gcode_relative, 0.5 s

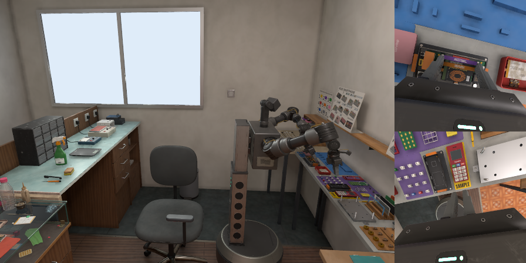R 476 -299 1014, 25 0 -97, 0 -100 -1, 13. L 545 236 895, 50 -1 -87, -1 -100 0, 72. Base. Camera -318 -1877 1754, -7 96 -29, 100 7 0

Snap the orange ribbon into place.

T2 G91 G1 X0.1 Y-0.2 Z-11.1
